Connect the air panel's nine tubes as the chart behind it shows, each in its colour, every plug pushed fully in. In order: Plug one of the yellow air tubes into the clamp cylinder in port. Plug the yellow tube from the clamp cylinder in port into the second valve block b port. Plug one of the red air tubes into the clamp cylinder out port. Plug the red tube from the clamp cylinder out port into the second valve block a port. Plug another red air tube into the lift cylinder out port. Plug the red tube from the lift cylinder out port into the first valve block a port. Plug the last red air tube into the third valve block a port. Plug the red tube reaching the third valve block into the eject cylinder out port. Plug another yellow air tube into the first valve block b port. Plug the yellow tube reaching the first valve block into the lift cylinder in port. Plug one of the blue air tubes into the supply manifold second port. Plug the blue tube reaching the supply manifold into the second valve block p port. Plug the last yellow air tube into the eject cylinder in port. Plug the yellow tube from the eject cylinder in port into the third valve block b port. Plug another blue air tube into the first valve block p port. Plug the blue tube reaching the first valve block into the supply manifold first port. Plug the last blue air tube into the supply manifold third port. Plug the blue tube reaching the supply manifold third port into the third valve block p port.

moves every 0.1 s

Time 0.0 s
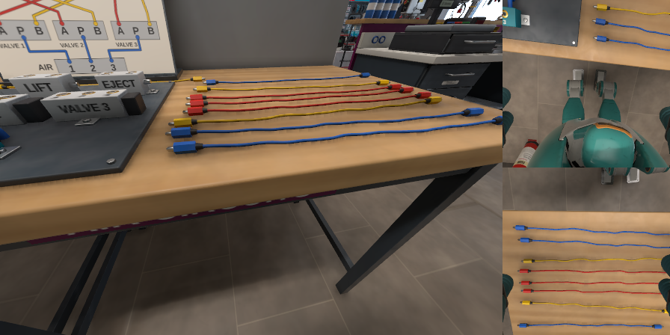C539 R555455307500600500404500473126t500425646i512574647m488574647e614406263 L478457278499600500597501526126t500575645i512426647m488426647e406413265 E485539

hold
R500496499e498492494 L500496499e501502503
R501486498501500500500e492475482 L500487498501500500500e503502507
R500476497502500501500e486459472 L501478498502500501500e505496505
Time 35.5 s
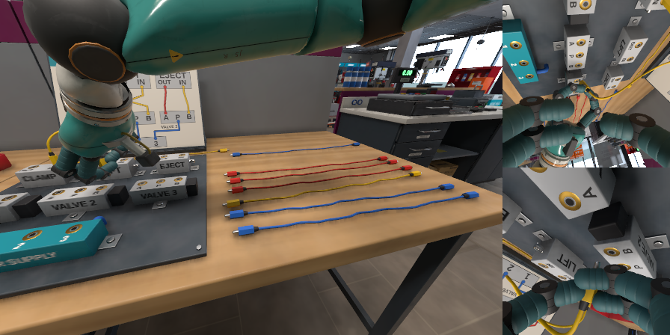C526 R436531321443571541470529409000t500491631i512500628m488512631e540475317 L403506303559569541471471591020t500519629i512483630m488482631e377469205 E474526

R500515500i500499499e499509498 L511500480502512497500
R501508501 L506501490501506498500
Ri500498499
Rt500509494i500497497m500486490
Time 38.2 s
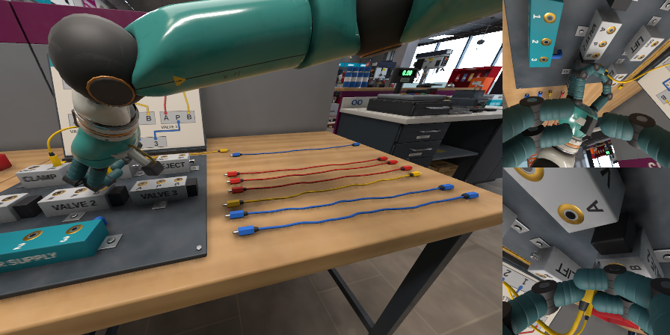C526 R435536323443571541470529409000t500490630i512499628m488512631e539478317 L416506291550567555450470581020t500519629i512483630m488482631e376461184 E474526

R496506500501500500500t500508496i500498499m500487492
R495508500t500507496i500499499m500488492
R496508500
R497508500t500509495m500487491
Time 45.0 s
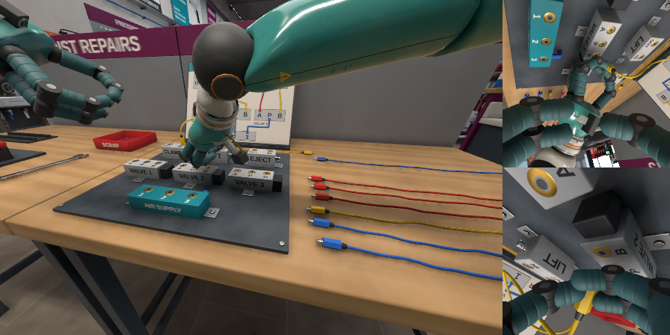C526 R476535343467571562435530431000t500491630i512497626m488512632e567477293 L450506322569567528490470595020t500519629i512483630m488482631e368461243 E500526

hold
hold
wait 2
R500495500
R501488499
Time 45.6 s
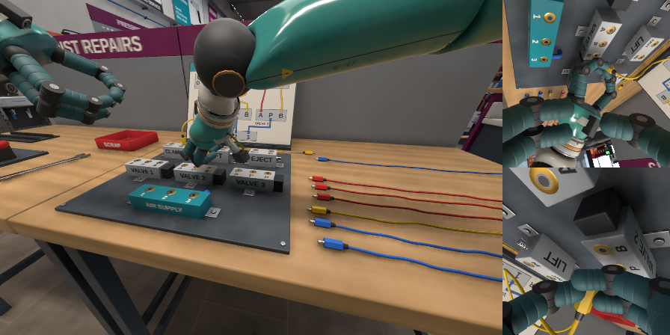C526 R476533343467571563434530431000t500491630i512497626m488512632e567476293 L451506322569567528491470595020t500519629i512483630m488482631e368461244 E500526

R503480498499500500500
R506477496497499498500
R515478489493496496500
R525481482490494494500e523472498
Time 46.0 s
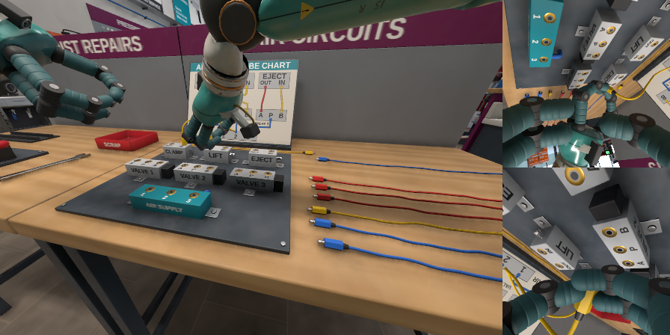C526 R480525341468575558437529428000t500491630i512497626m488512632e572469293 L451506322569567528491470595020t500519629i512483630m488482631e368461244 E500526

R533485476487492492500t500509494m500489494
R536487473485490490500t500510493i500499500m500488493
R536488473484490490500t500512491i500498499m500486492
R534489475485491490500t500513490i500497498m500485491
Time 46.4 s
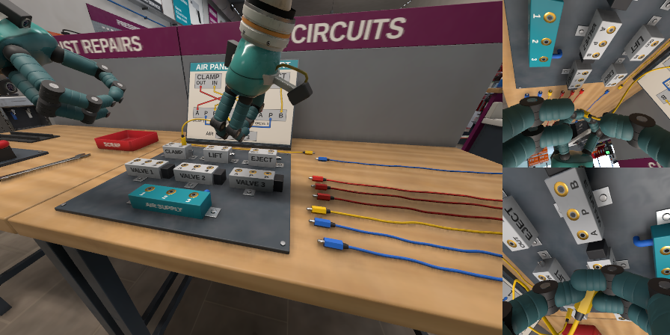C526 R497518328473590535453520414000t500491630i512497626m488512632e584459290 L451506322569567528491470595020t500519629i512483630m488482631e368461244 E500526

R528492480488493492500t500515488i500496497m500484490
R519495486491495495500t500516487i500495496m500482489
R509498493495497497500t500515489i500496498m500483490
R503499498t500511492i500499500m500486492
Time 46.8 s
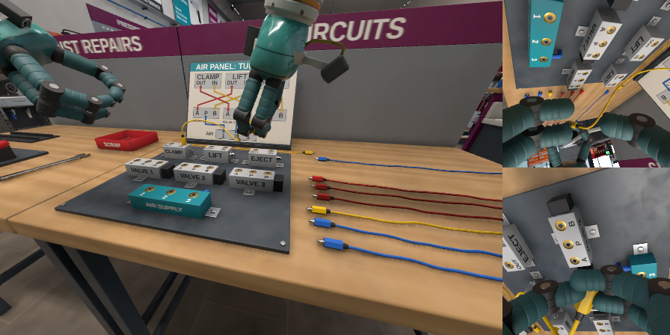C526 R504516323478594524460514409000t500491630i512497626m488512631e589455288 L451506322569567528491470595020t500519629i512483630m488482631e368461244 E500526

Rt500508494i500501501m500489494
Rt500507495i500502501
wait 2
B500500505
B500499519
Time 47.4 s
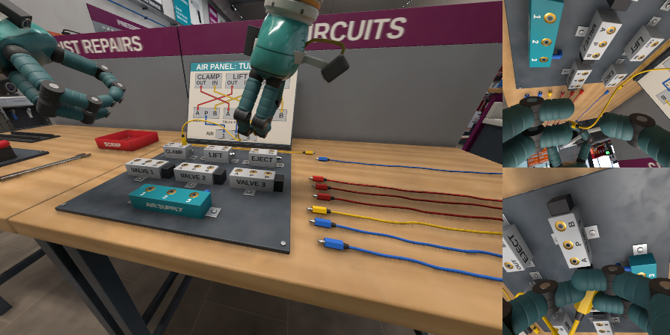C526 R504516323478595524460513409000t500491630i512498626m488512632e589455288 L451506322569567528491470595020t500519629i512483630m488482631e368461244 E500526

B499498537
B499497550
B499497553
B499498547
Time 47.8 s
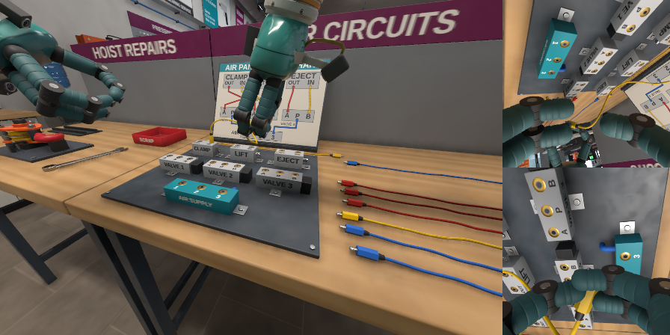C526 R504516323478595524460513409000t500491630i512498626m488512632e589455288 L451506322569567528491470595020t500519629i512483630m488482631e368461244 E500526

B499499534
B500499515
hold
hold
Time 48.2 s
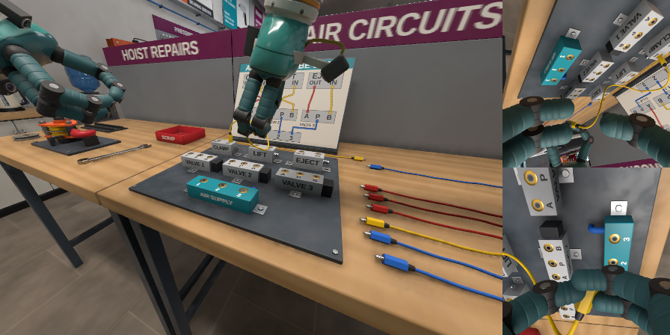C526 R504516323478595524460514409000t500491630i512498626m488512632e589455288 L451506322569567528491470595020t500519629i512483630m488482631e368461244 E500526

hold
hold
hold
hold
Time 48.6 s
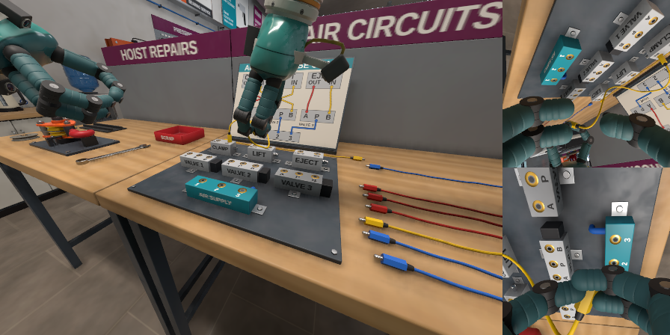C526 R504516323478595524460514409000t500491630i512498626m488512632e589455288 L451506322569567528491470595020t500519629i512483630m488482631e368461244 E500526

hold
hold
hold
R505503497496501497500
R511508494491502493500
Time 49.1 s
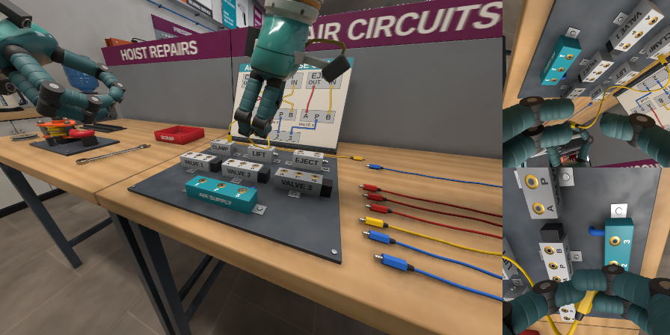C526 R505517322480595522459512409000t500491630i512498626m488512632e589455288 L451506322569567528491470595020t500519629i512483630m488482631e368461244 E500526

R517513491486503488500
R522517488482504485500
R525519486479504483500t500508494i500500501
R526521486478505482500t500508495i500501501
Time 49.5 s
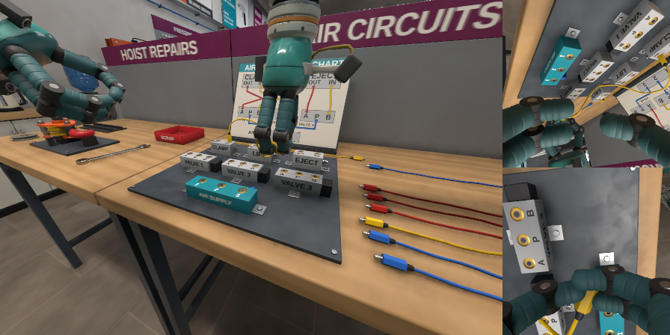C526 R515524317501600497456498410000t500491630i512498626m488512632e583457290 L451506322569567528491470595020t500519629i512483630m488482631e368461244 E500526

R522523487480505482500t500509493i500499500m500488493
R518525488482504482500t500508494i500501500
R512526489484502482500i500501501m500489494
R508528491487501483500
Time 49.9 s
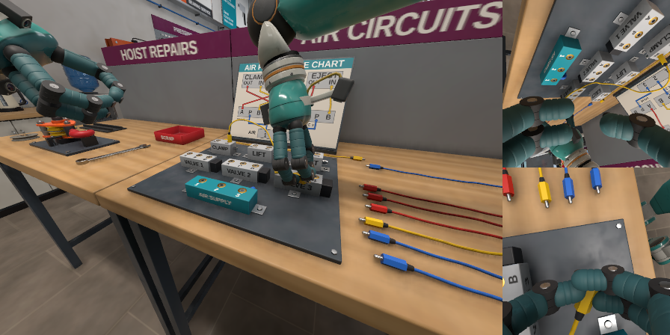C526 R523535311527591469448486415000t500491630i512498626m488512631e571464293 L451506322569567528491470595020t500519629i512483630m488482631e368461244 E500526

R505527493490501485500
R503523495492501488500e471515501
R502518497496500493500t500507495e480507500
R501513499499500497500e490504499
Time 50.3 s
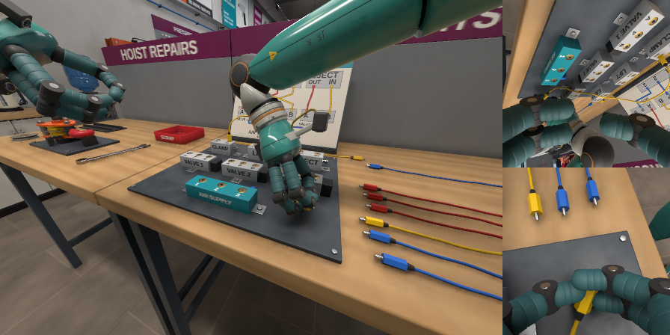C526 R525545308542581458445486418000t500491630i512498626m488512632e560471294 L451506322569567528491470595020t500519629i512483630m488482631e368461244 E500526

R500509500e495503499
R500507500
hold
hold
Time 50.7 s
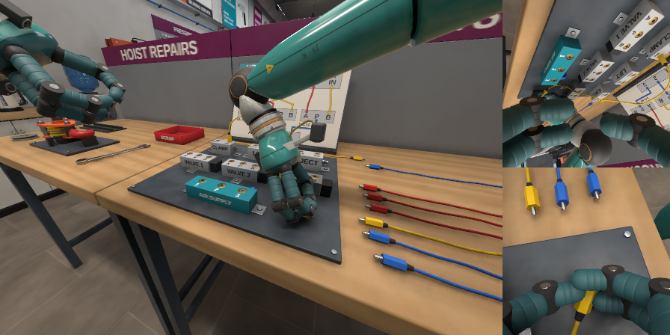C526 R525547308542580458445486418000t500491630i512498626m488512631e558472293 L451506322569567528491470595020t500519629i512483630m488482631e368461244 E500526

hold
hold
hold
hold
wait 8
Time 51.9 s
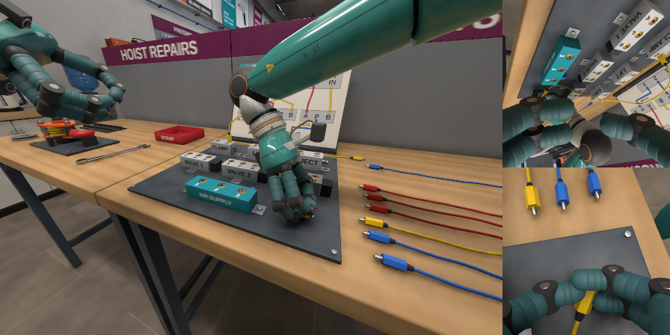C526 R525547308542581458445486418000t500491630i512498626m488512631e558472293 L451506322569567528491470595020t500519629i512483630m488482631e368461244 E500526

Rt500505497m500493497
Rt500501499i500501500m500499499
Rt500499500m500501500
Rt500497500i500503500m500502500
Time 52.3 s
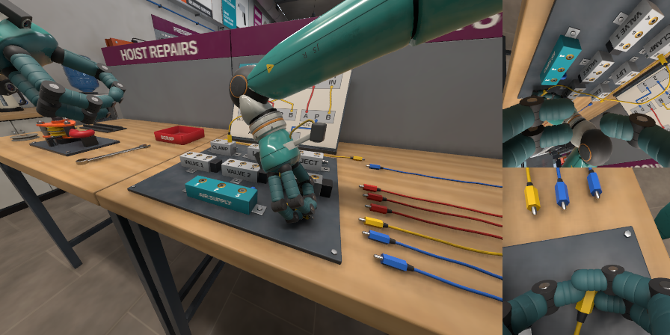C526 R525547308542580458445486418000t500490630i512498626m488514632e558472293 L451506322569567528491470595020t500519629i512483630m488482631e368461244 E500526

Rt500496500i500505501m500503500
Rt500493500i500511502m500505499
Rt500491500i500513502m500508499
Ri500514503m500505499
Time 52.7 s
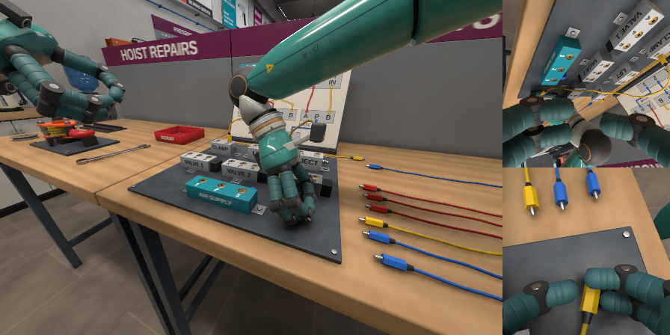C526 R525547308542580458445486418013t500484630i512509628m488520631e558472294 L451506322569567528491470595020t500519629i512483630m488482631e368461244 E500526

Rt500495500i500511503m500500499
Rt500496500
hold
hold
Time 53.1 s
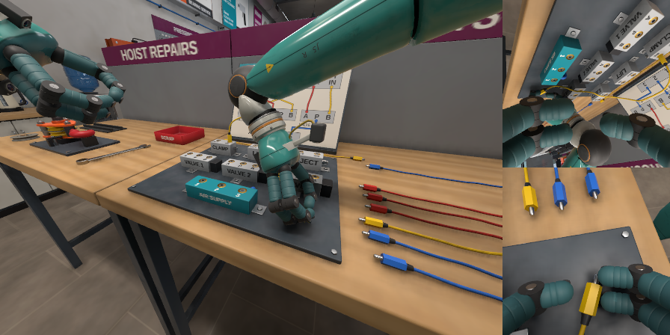C526 R525547307542581458445486418020t500481629i512517630m488519630e558472294 L451506322569567528491470595020t500519629i512483630m488482631e368461244 E500526

Rt500497500m500499500
hold
R501500503
R501499503
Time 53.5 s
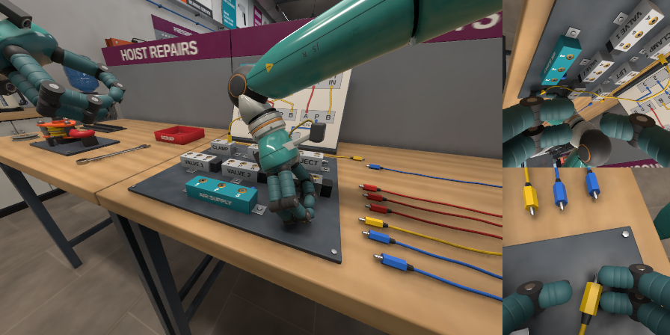C526 R525547308542581459445487418021t500480629i512517630m488518630e558472294 L451506322569567528491470595020t500519629i512483630m488482631e368461244 E500526

hold
R501499501
R501499501
R500498502t500500501
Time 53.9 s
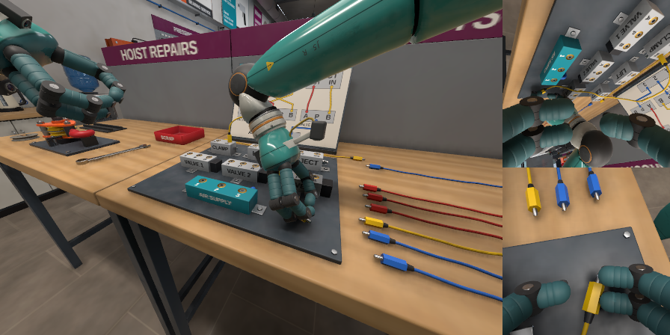C526 R525547308542581458445486418022t500479629i512517630m488518630e558471294 L451506322569567528491470595020t500519629i512483630m488482631e368461244 E500526

R499496502
R498495502t500501500
R498495502t500502500
R498496502
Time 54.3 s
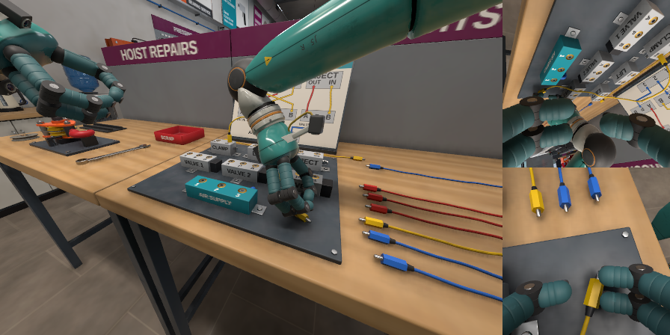C526 R525545309542580458445486418020t500480630i512517630m488518630e558471293 L451506322569567528491470595020t500519629i512483630m488482631e368461244 E500526

R498497502
hold
R499499500
hold
hold
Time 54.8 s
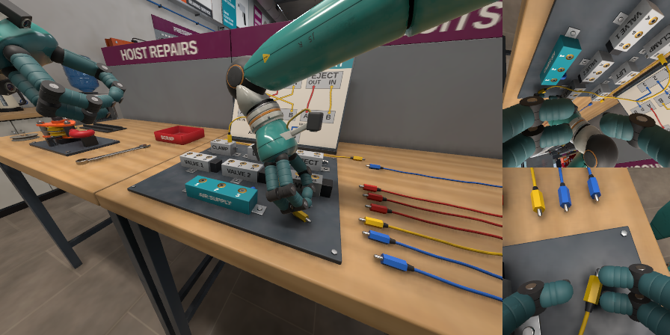C526 R524544309542580458445486418020t500481630i512517630m488518630e557470293 L451506322569567528491470595020t500519629i512483630m488482631e368461244 E500526

R498502498
R497504497
R497505498
R497505499
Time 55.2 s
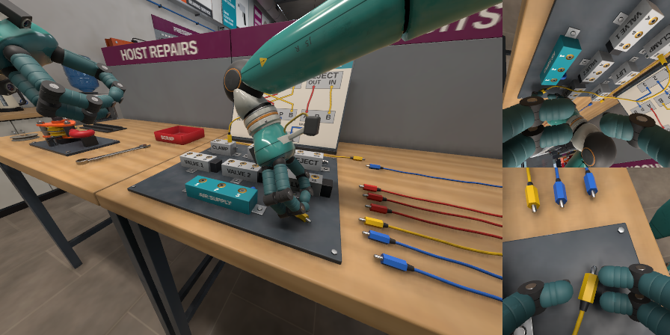C526 R523545309542580458445486418020t500481630i512517630m488518630e556471293 L451506322569567528491470595020t500519629i512483630m488482631e368461244 E500526

R498506499
R500507499
R500508500
R500507500
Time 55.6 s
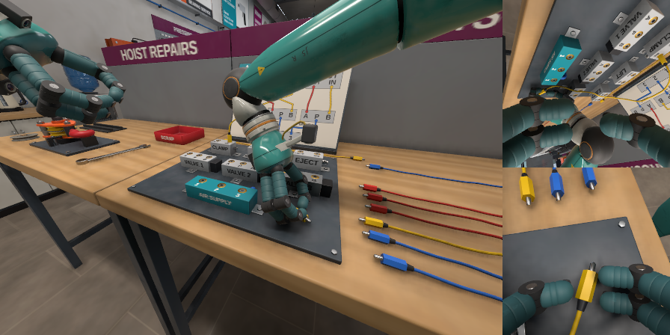C526 R523548308542580458445486418019t500481630i512517630m488518630e555473293 L451506322569567528491470595020t500519629i512483630m488482631e368461244 E500526

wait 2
R501503501
R501503501500500500500m500500502
Rt500504500i500496500m500497502
R500501502i500495500
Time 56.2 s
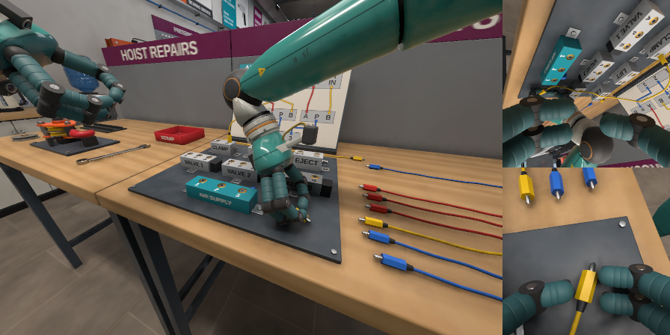C526 R523548308542581458445486417018t500482630i512517630m488518629e555473293 L451506322569567528491470595020t500519629i512483630m488482631e368461244 E500526

R500499502t500505499m500496501
Rt500504500i500495500m500496501
R501501501t500503500i500495500m500495500
Rt500503500i500495500m500495500
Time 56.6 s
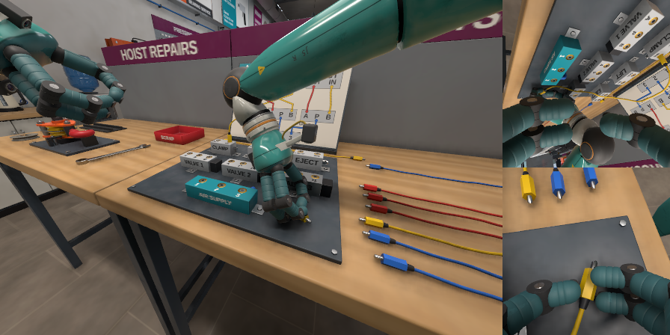C526 R522548309542581458445486418008t500487630i512511630m488514630e555473293 L451506322569567528491470595020t500519629i512483630m488482631e368461244 E500526

Rt500503500i500495500m500495500
Rt500501500i500495500m500500501
R501501500t500502498i500498499m500498499
Rt500509493i500495496m500492496
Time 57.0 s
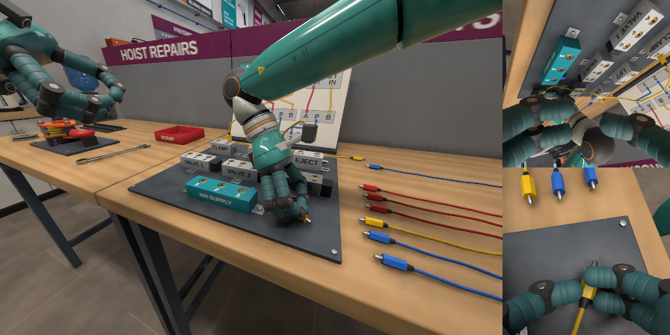C526 R523548309542581458445486418003t500489630i512505630m488513630e555473293 L451506322569567528491470595020t500519629i512483630m488482631e368461244 E500526

R501500500t500514489i500491493m500487493
R501497500t500515489i500491493m500486492
R500494499500500500500t500514491i500493497m500485492
R499489500502500503500t500510494i500497499m500487494
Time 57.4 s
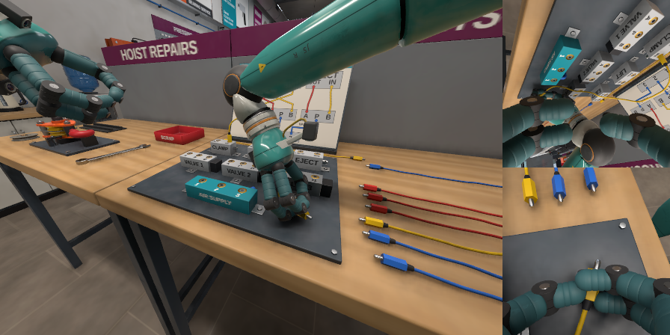C526 R523547308542581458445486418000t500491628i512500626m488513630e556472293 L451506322569567528491470595020t500519629i512483630m488482631e368461244 E500526

R498484501505500506500t500506497i500500501m500490496
R497480504510499511500t500505497i500501501
R497479506514499515500t500506496m500490495
R496478506516499518500t500508495i500498499m500488494
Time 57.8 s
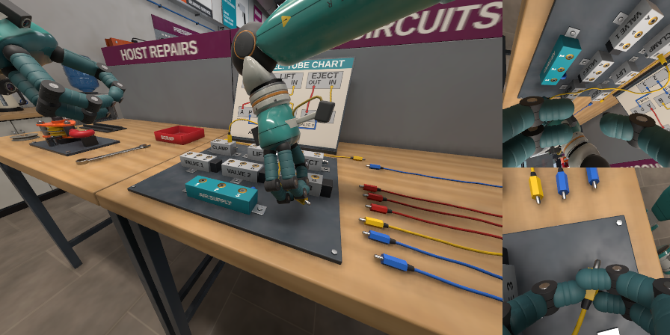C526 R521539310529591471448489415000t500491629i512501628m488513631e567463293 L451506322569567528491470595020t500519629i512483630m488482631e368461244 E500526

R496479506516498518500t500510493i500497498m500487493
R497483505513499515500
R497488504509499511500t500507496i500500499m500490495
R498494502t500506496i500501500
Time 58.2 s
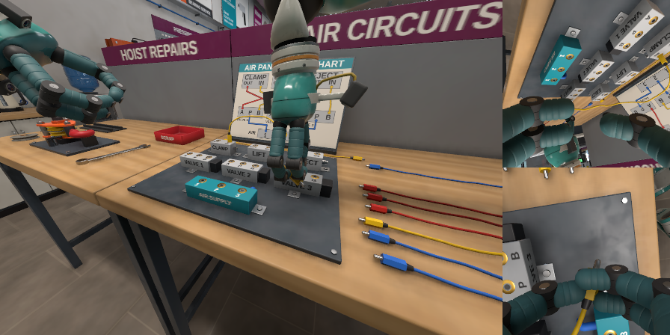C526 R519532313507599490451495413000t500491629i512500627m488513631e582456290 L451506322569567528491470595020t500519629i512483630m488482631e368461244 E500526

R499499501501500502500
hold
R501500500t500507495i500498499m500489494
Rt500509494i500497498m500487493
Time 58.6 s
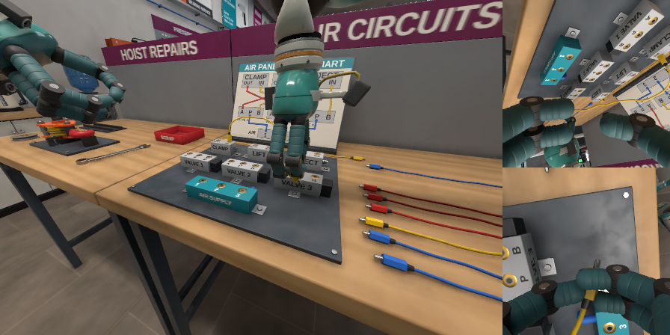C526 R519531313506599492452495413000t500491629i512501627m488513631e583456290 L451506322569567528491470595020t500519629i512483630m488482631e368461244 E500526

Rt500510493m500487492
Rt500506496i500499500m500490494
Rt500505497i500500501
R499500501501500500500
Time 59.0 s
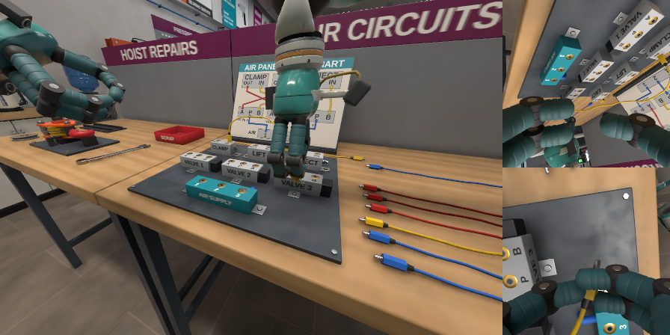C526 R519531313506599491452495413000t500491629i512500628m488513631e583456290 L451506322569567528491470595020t500519629i512483630m488482631e368461244 E500526

R497497506505502502500t500506496i500500499
R495492511510504505500t500508495i500499498m500488493
R492487518515507508500t500509494i500497498m500487493
R490484524519508509500
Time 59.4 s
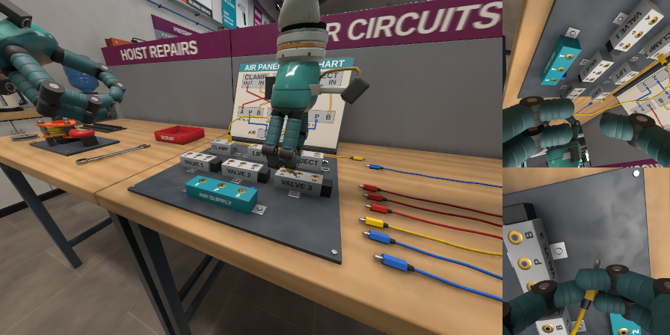C526 R517528318499600505446504416000t500491629i512500627m488512631e586453289 L451506322569567528491470595020t500519629i512483630m488482631e368461244 E500526

R488483526521509510500t500506496i500500501m500490494
R488482526522509511500t500505497i500501500
R488482527523509512500
R488483526522509512500t500507496i500499499m500489494
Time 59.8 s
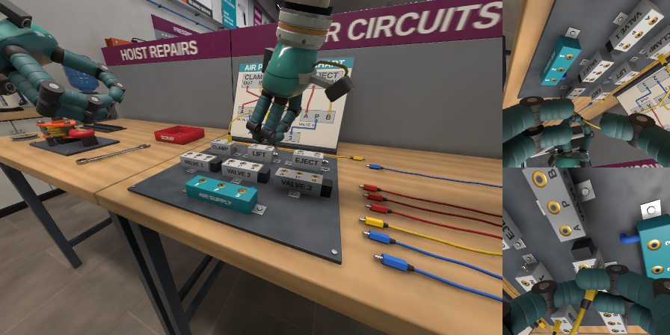C526 R512521329487593534435518426000t500491629i512500627m488512631e589451287 L451506322569567528491470595020t500519629i512483630m488482631e368461244 E500526

R488484526522509511500t500508495i500498499m500488493
R488485523520508510500t500510494i500497498m500487492e497504502
R490488517515506508500t500511493i500496497m500486491
R494492512510504505500t500509494i500498498m500487492
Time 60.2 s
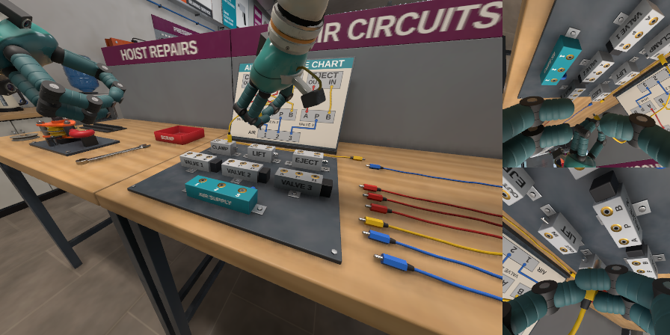C526 R506513341479574563422527443000t500491629i512500627m488513631e589452288 L451506322569567528491470595020t500519629i512483630m488482631e368461244 E500526

R498496506505502503500t500505497i500501500m500490494
R500499502502501501500
hold
Rt500506496i500499499m500489493
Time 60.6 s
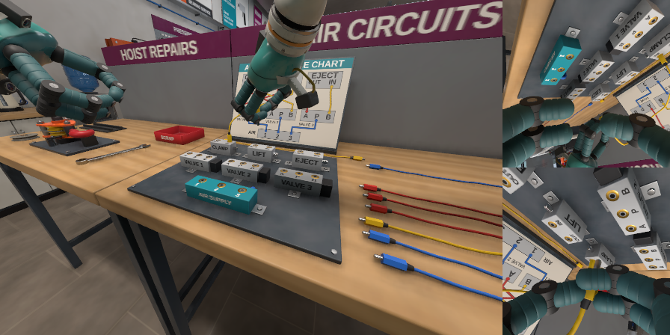C526 R505512343479571567420527446000t500491629i512501627m488512631e589453288 L451506322569567528491470595020t500519629i512483630m488482631e368461244 E500526

Rt500509494i500497498m500487492
Rm500486492
R500503500t500510494i500496498 L502500502500501500500
R499511502t500506497i500499500m500488494 L507500507500506500500
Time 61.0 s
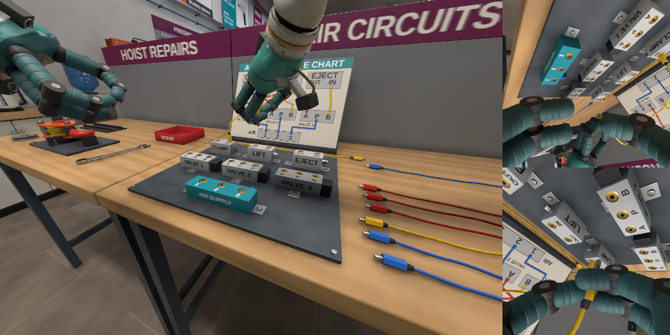C526 R505513343479571567420527446000t500491629i512500627m488512631e589454288 L451506323569567527492470595020t500519629i512483630m488482631e368461244 E500526

R498521505500500499500 L514500515500511500500
R497531507e492517505 L522500526500517500500
R497537508501500499500e491520505 L529500533500523500500
R499535506 L532500534500525500500
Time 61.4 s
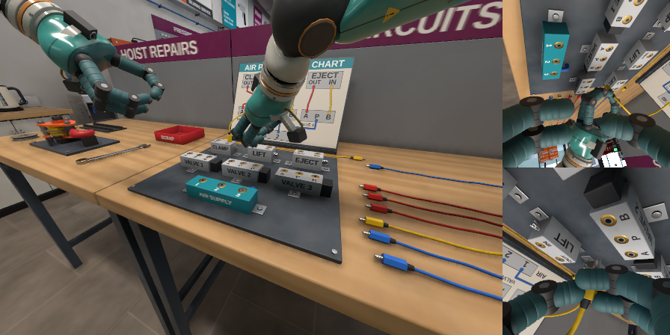C526 R504527345480571568421529446000t500490630i512500628m488512631e585461290 L462506334574567505520470593020t500519629i512483630m488482631e379470262 E500526

R500528503 L530499530501522500500
R500518501 L523499523501517500500
R500510500 L515500515500511501500
R499504500 L506501507500505501500
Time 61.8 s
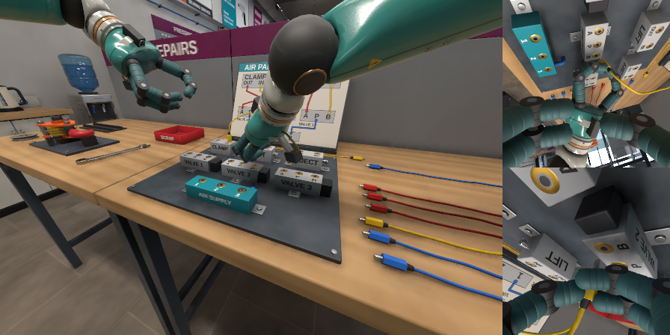C526 R504534346480571568421529447000t500490630i512500628m488512631e584467290 L470506342574567489540470586020t500519629i512483630m488482631e398473280 E500526

hold
hold
L500500500
hold
R501501499500499499500
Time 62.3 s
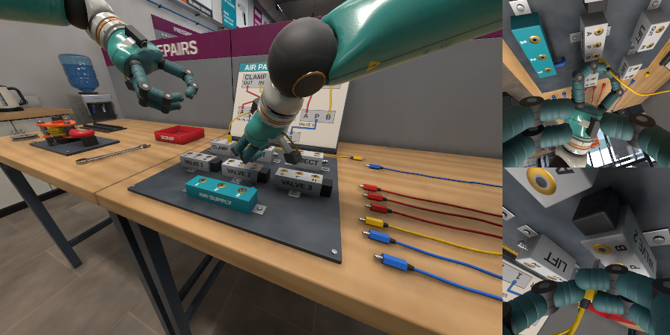C526 R503534346480571568421529446000t500490630i512500628m488512631e584468290 L471506342573567488542470586020t500519629i512483630m488482631e399473281 E500526

R501504497
R501506497
R500507498
R500505499
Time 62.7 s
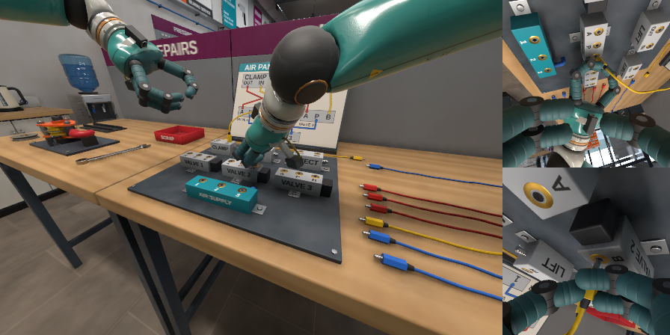C526 R504536345480571568421529446000t500490630i512500628m488512631e584469290 L471506342573567488542470586020t500519629i512483630m488482631e399473280 E500526

R501505499
R501505497t500508496m500488492
R502505496t500509495i500497498m500486491
R502505495499500499500t500511493i500496497m500485490e500498500
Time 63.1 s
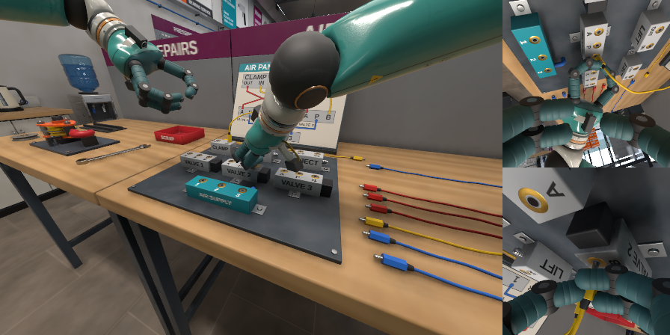C526 R504537345479570568421530446000t500490630i512500627m488512631e585470290 L471506342573567488541470586020t500519629i512483630m488482631e399473280 E500526

R503505495t500513492i500495497m500484490
R503505494t500515491i500494496m500483489
R503507494497500499500t500516489i500493495m500482487
R502507495494500498500
